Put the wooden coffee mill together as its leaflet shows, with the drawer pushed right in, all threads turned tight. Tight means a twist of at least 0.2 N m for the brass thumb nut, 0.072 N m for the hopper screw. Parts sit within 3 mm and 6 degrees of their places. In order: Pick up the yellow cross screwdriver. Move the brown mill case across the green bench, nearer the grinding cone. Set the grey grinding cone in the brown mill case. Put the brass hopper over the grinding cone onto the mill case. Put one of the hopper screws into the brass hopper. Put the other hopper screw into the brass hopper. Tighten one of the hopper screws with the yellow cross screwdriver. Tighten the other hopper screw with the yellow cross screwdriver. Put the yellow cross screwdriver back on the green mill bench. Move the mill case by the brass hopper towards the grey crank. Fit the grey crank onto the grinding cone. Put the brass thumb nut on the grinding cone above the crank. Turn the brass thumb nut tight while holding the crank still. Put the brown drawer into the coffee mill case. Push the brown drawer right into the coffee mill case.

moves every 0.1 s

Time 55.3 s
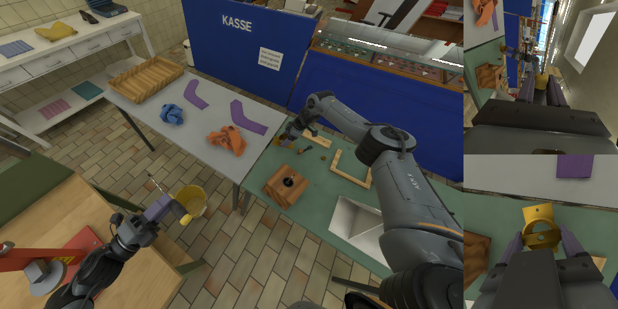C559 R573677382475597507528500596074e603586307 L457613281563491577494400493027e378594164

R492462459501480501500
R492462452501476500500
R492460452501475500500e532479481
R493459453500474499500e524474484
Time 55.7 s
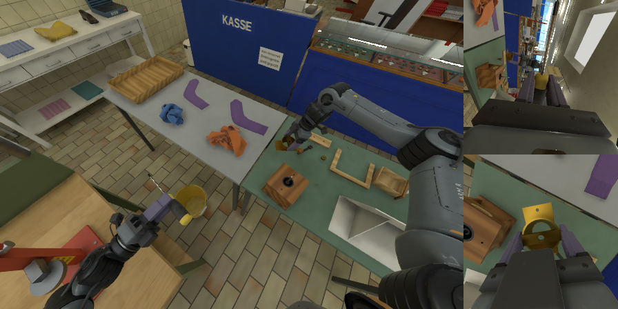C559 R570658362474596501493498600074e621578298 L457613281563491577494400494027e378593164

R495462451500473498500e520473485 Le500500500
R495466448500473498500e517475485 Le500501500
R494471445499473498500e515479485 Le500501499
R493480446498475499500e513485486
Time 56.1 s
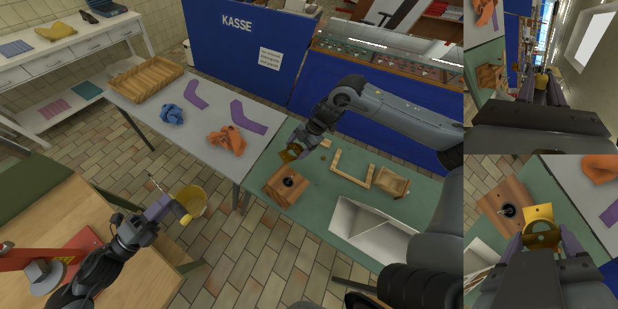C559 R567643339479597491454498589074e630567291 L457613281563491577494400494027e378594164

R492490449498478499500e510493489
R493498456497483500500e508501492
R493503465497488501500e506503494 L500499500
R495505476498492502500e505502494
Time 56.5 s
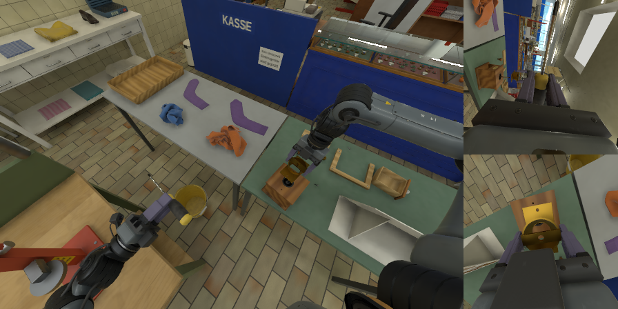C559 R565641319483597483432500573074e634566286 L457613281563491577494400494027e378594164

R497504485499495501500
R498501493
hold
hold
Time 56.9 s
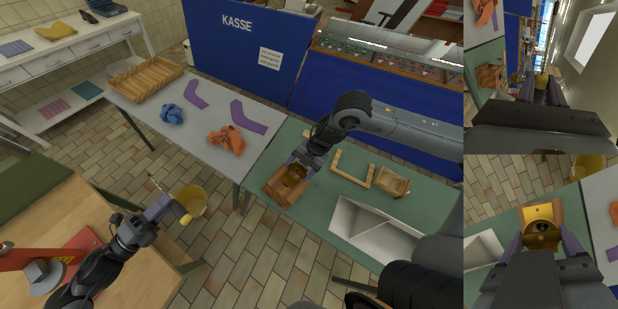C559 R564642315483597482429500570074e635566286 L457612281563491577494400494027e378594164

hold
R500499500
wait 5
R500507500499500501500
R500515500
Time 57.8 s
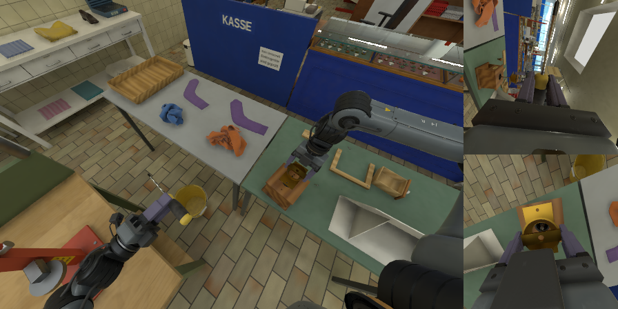C559 R563643315482597481429500570074e635567286 L457612281563491577494400494027e378594164

R501519500
R500520501
R500517501
R501511500
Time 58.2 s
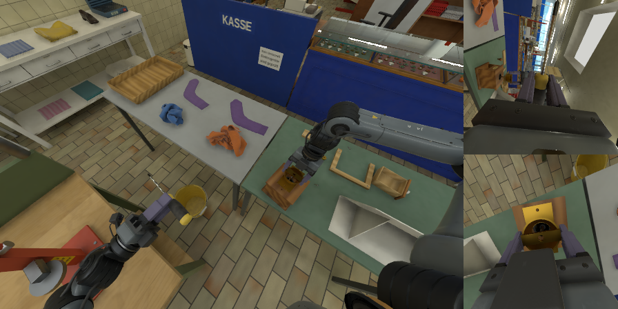C559 R564652315482596481429501570074e634568287 L457612281563491577494400494027e378594164

R500505500
R500501500
hold
hold
R500500500
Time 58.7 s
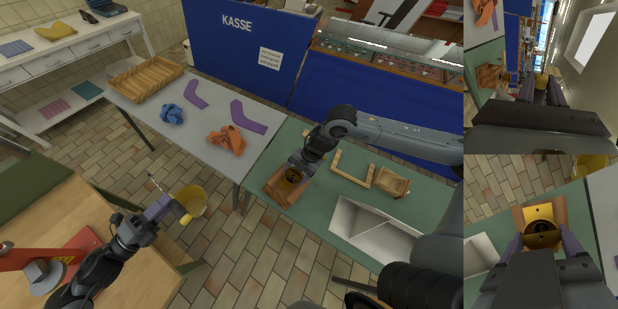C559 R564654315482596481429500570074e634569287 L457612281563491577494400494027e378594164

R500502500
R500504501
R500505501
R500505500
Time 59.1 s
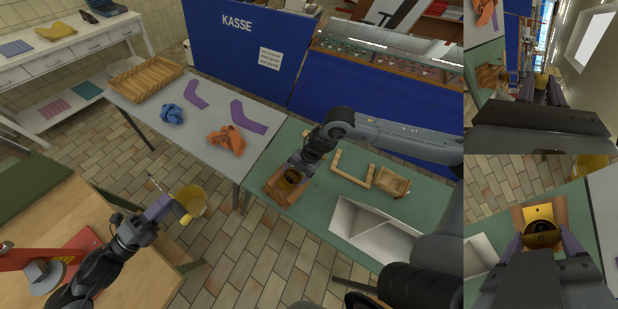C559 R564656315482596481429500570074e634569287 L457612281563491577494400494027e378594164

R501505500
R501504501
R500504501
R500504500
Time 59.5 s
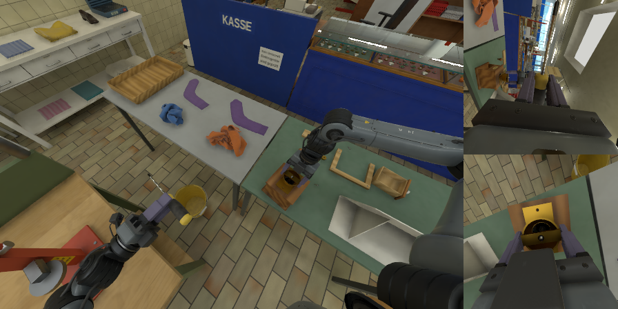C559 R564658315482596481429500570074e633570287 L457612281563491577494400494027e378594164

R500505500500500499500
R500505500
R500499500500500500500
hold
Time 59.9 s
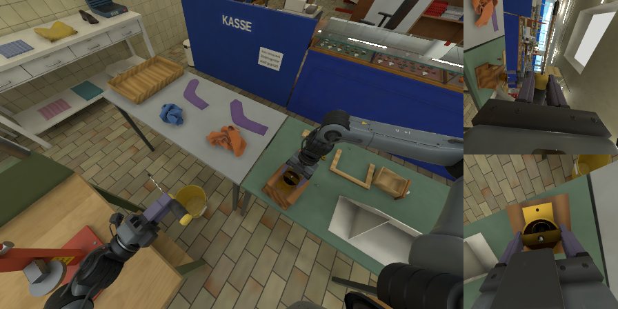C559 R564659315482597481429501570074e633570288 L457612281563491577494400493027e378594164

R500499500
hold
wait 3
R500500500
R500503500
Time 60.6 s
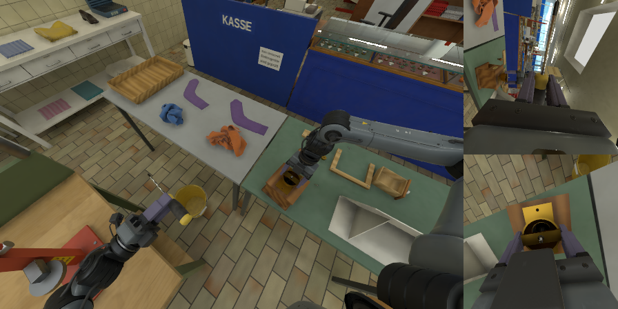C559 R564660315482597481429501570074e633570288 L457612281563491577494400494027e378594164

R500505500
R500505500
R500504500
R500502500
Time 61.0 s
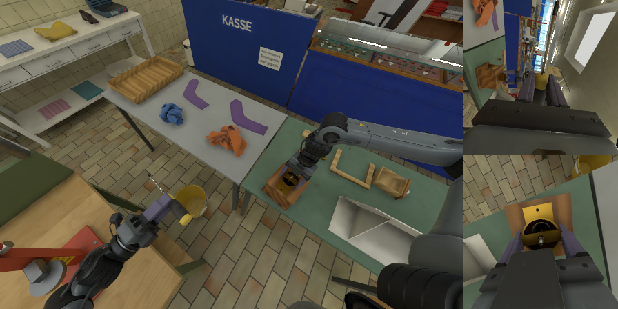C559 R564662315482597481429501570074e633571288 L457612281563491577494400494027e378594164

hold
R500501500500500500500
hold
R500499500
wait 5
R500500500500500500516
hold
hold
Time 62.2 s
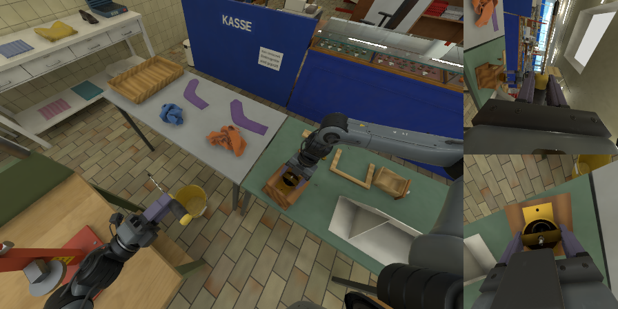C559 R564662315482597481429500570074e633571288 L457612281563491577494400494027e378594164

hold
hold
hold
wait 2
R500488502502500502500
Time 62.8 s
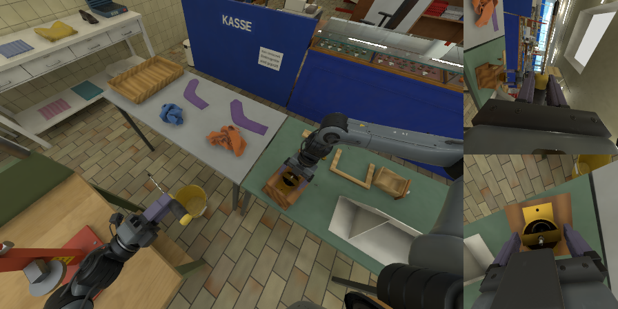C559 R564662315482597481429500570090e633571288 L457612281563491577494400494027e378594164

R502476504503501505460
R506475509502505506460
R510481515499510506460
R517492525494519507500
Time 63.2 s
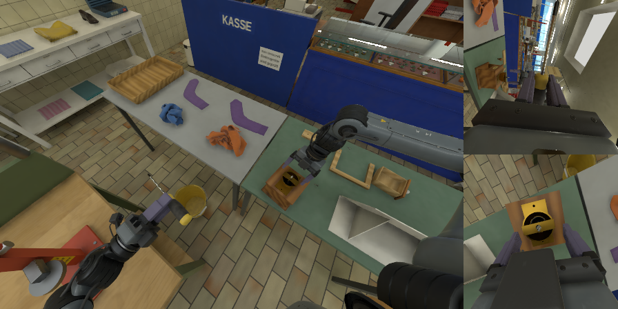C559 R565653318474596485433494574088e638570281 L457612281563491577494400494027e378594164

R525501534491526507460
R532506536491530505460
R536508536492532503469
R540510534493533501500
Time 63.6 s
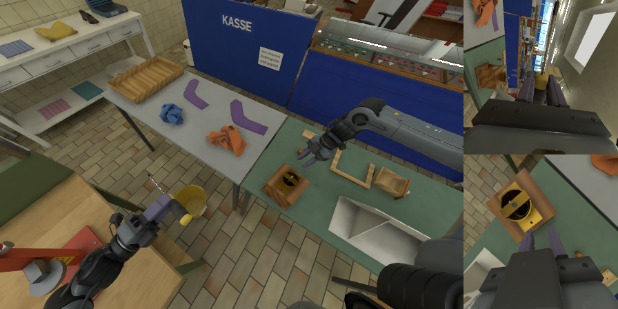C559 R579654334459590488475501597024e640572279 L457612281563491577494400494027e378594164

R544512532494533498500
R549514530496532495500
R553516528498532493500
R555517524499533491500
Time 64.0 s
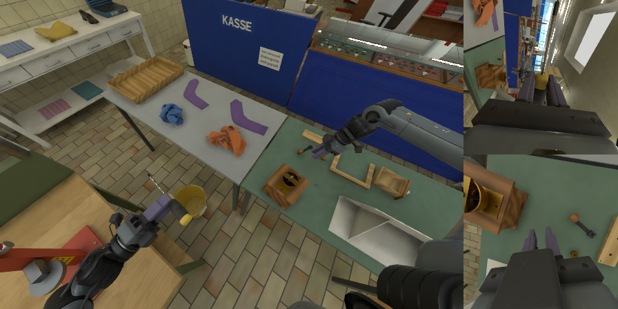C559 R601660348462592502525508597020e641573277 L457612281563491577494400494027e378594164

R558518521500533489500
R559518519501531488500
R560518518503531488500
R560519517504532489500
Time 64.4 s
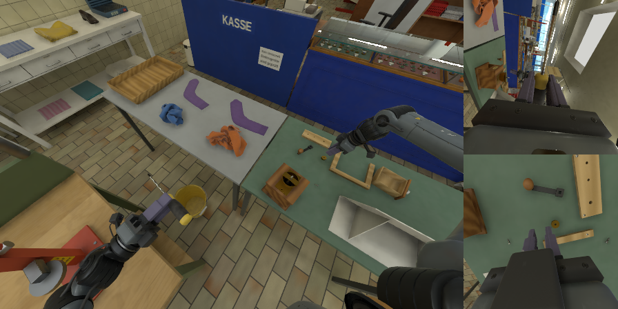C559 R627668357482597517568499573020e642573276 L457612281563491577494400494027e378594164

R560519515506532490500
R558517515508531491500
R556516515510531494500
R550514517514530498500
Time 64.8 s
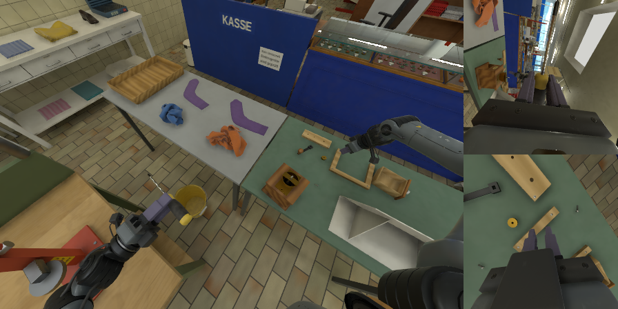C559 R650675363503596529592486537020e641575277 L457612281563491577494400494027e378594164

R545512519517529501500
R538509519518526504500
R529506519519521506500e498503505
R520504517517516507500e496504504
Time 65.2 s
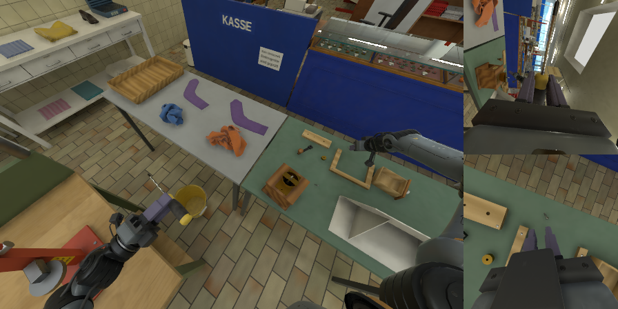C559 R671680373516585550599488489020e640578278 L457612281563491577494400493027e378594164

R513501515515512507500
R509502509511508505500
R505501506507505503500
R502501504504503501500
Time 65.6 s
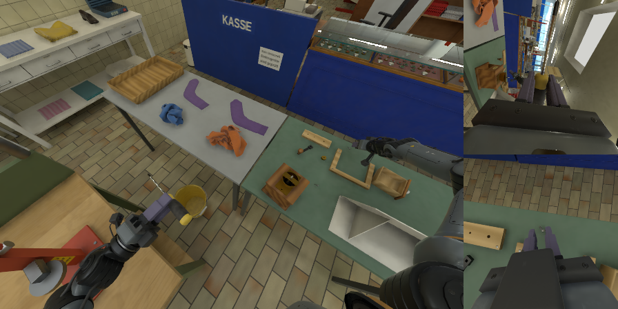C559 R676681377517577561596499474020e639580280 L457612281563491577494400494027e378594164

hold
hold
hold
hold
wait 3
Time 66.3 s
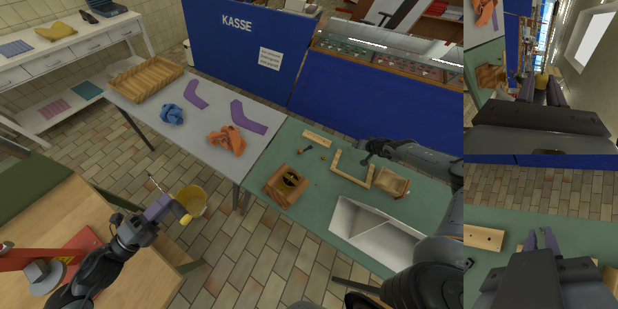C559 R675681378518576562596500473020e638581280 L457612281563491577494400494027e378594164

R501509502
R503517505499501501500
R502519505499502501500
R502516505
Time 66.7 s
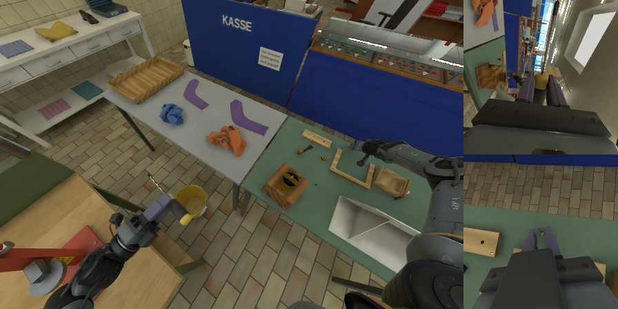C559 R676687380518577561596500471020e634586284 L457612281563491577494400493027e378594164

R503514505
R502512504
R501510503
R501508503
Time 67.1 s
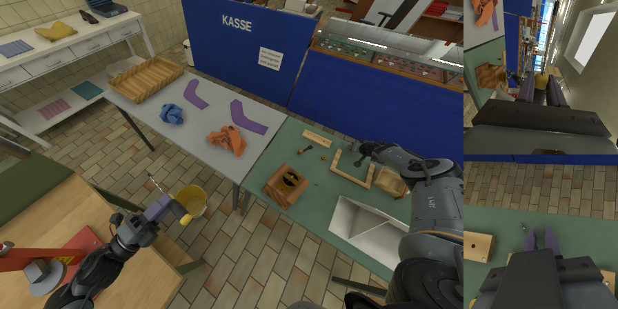C559 R677693381518577561596500471020e629594287 L457612281563491577494400494027e378594164

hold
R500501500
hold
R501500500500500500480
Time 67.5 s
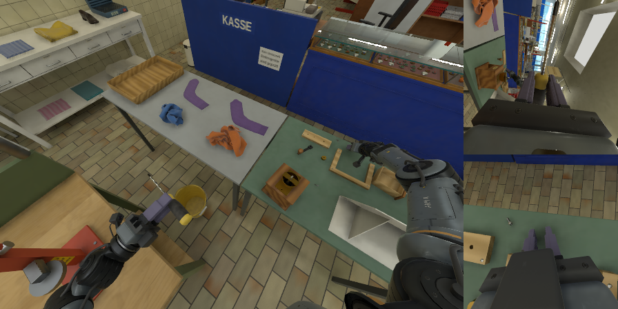C559 R677693382518577561596500471020e628596288 L457612281563491577494400493027e378594164

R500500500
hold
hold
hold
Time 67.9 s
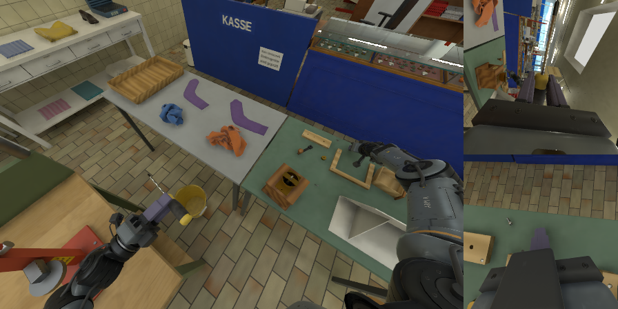C559 R677693382518577561596500471000e628596288 L457612281563491577494400494027e378594164

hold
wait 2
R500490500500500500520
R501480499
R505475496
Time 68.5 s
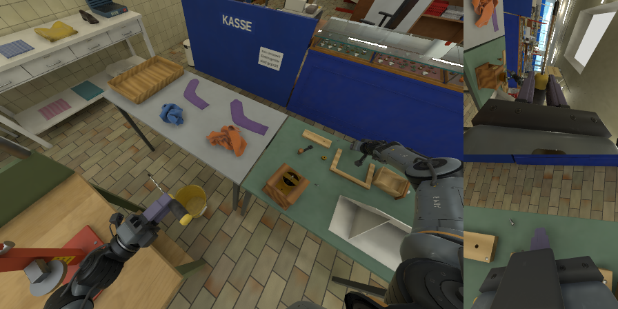C559 R677690382518577561596500471000e631590287 L457612281563491577494400494027e378594164

R510476491500499500500
R520476479501497500500
R530474469501495500500
R535473464501494499500
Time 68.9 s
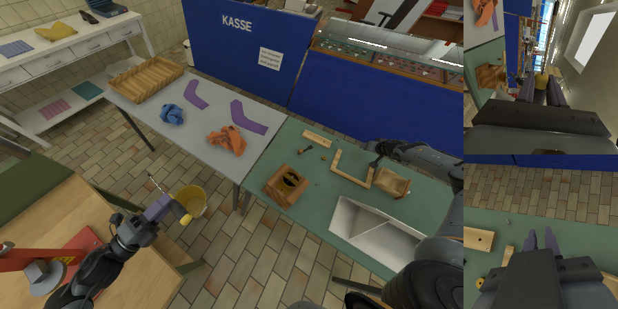C559 R686678373516576563597500475020e641580277 L457612281563491577494400494027e378594164

R533474466502495499500
R528478471502496500500
R522483477501496500500
R516488484500497500500
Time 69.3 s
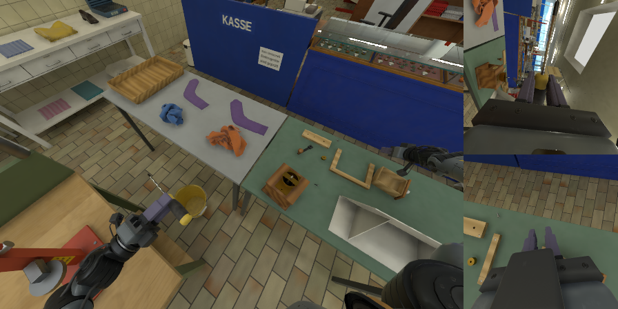C559 R698669361513575565598500481020e647574265 L457612281563491577494400494027e378594164

R511492489
R505496495501499500500
hold
R499500500500500500500
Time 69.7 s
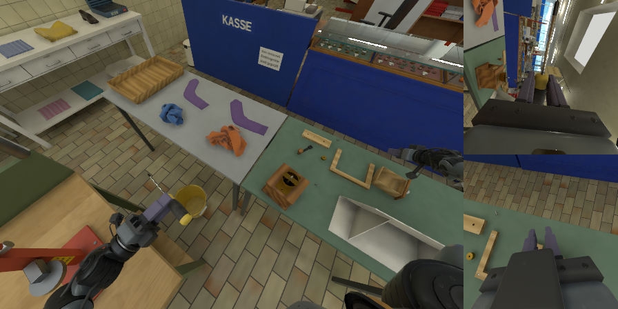C559 R702666357511574566599500483020e648573263 L457612281563491577494400494027e378594164

hold
hold
B500500501
B500500511
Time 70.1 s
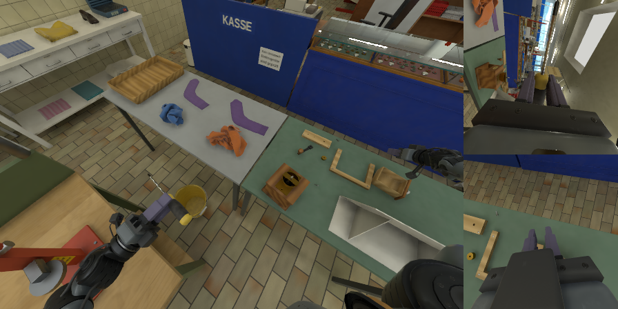C559 R702665357512574566599500483020e648573263 L457612281563491577494400494027e378594164

B500499528
B499498544
B499497553
B499498553
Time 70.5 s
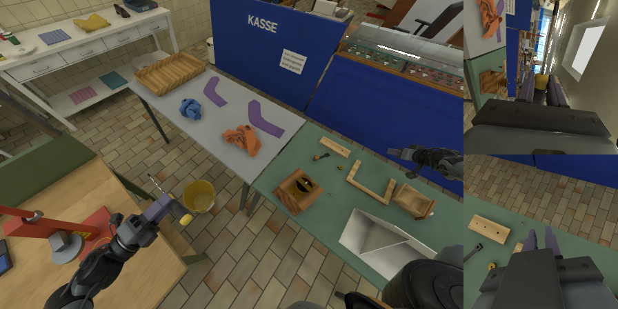C559 R701666357511574566599500483020e649573261 L457612281563492577494400494027e377594167

R501500500 B499499545
B499500530
B500500512
hold
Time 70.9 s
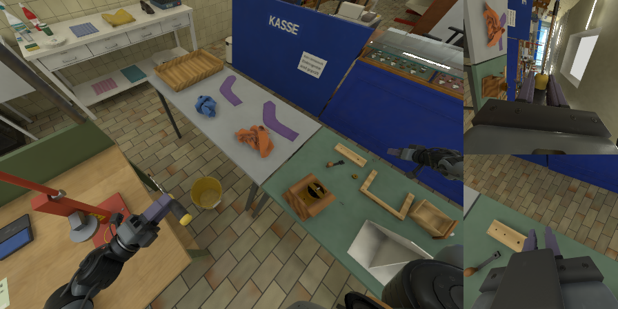C559 R702666357512574566599500483020e648573264 L457612280563491577494400494027e378594163

hold
hold
hold
hold
hold
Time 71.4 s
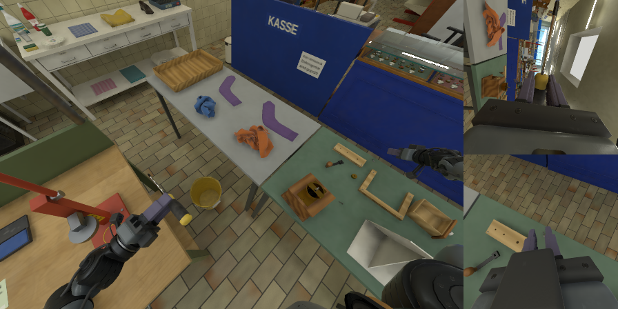C559 R702666357511574566599500483020e648573263 L457612281563491577494400494027e378594164

R500501500 L500501500
R500506500e500506500 L500506500e500506500
R500514500e500514500 L500513500e500514500
R500521500e500520501 L500520500e500520500
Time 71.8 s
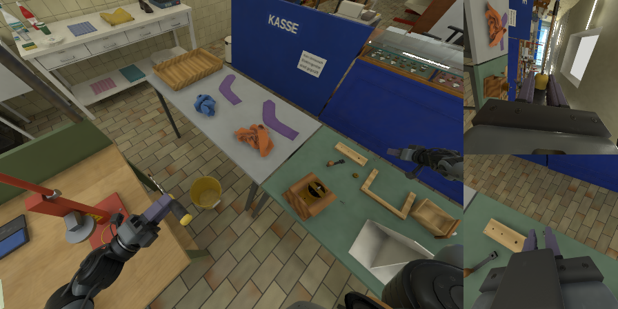C559 R702666357511574566599500483020e648572264 L457613281563491577494400494027e378593164

R500524500e499523502 L500524500e500522500
R500524500e499522503 L500524500e500522501
R500521500e500521501 L500522500e500521500
R501517500e501519497 L500516500e500519499
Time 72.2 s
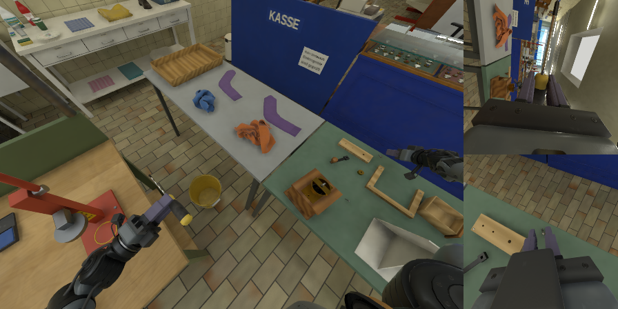C559 R702667357511574566599500483020e648572265 L457614281563491577494400494027e378593164

R500509500e502512496 L500508500e499512499
R500502500 L500502500
hold
hold
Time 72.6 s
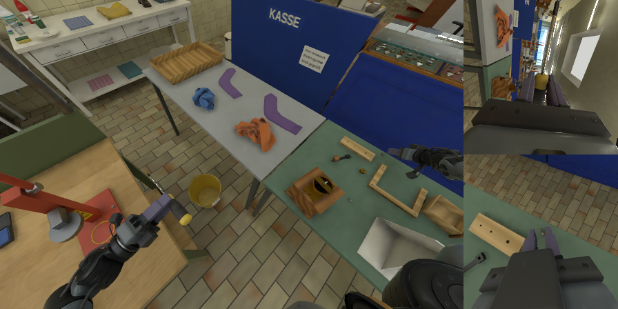C559 R702665357512574566599500483020e648573263 L457612281563491577494400494027e378593164

hold
R501501499497500501500
R501500498495500501500
R500499499496500501500
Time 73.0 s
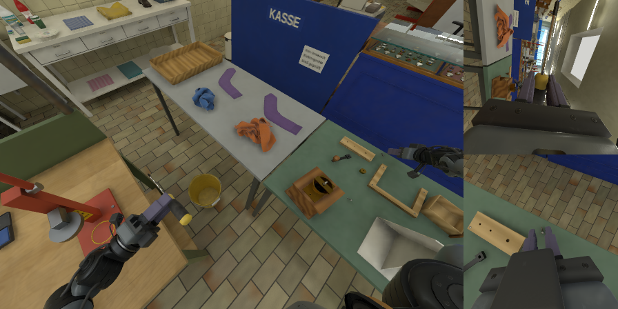C559 R702665357511577563599500483020e648573264 L457612281563491577494400493027e378593164

R501500499
hold
hold
hold
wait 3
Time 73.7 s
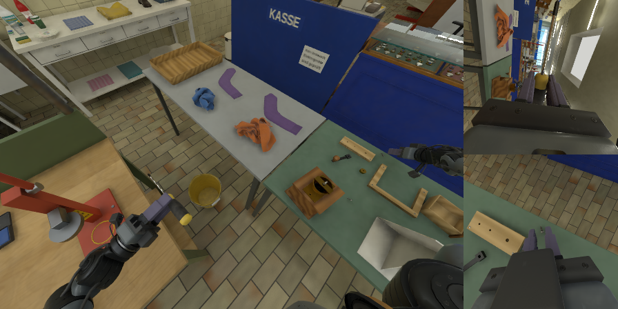C559 R702665356510578562599500483020e648573264 L457612281563491577494400494027e378593164

R501511504500501500500
R501520508500502500500
R499519509500502500500
R501515506
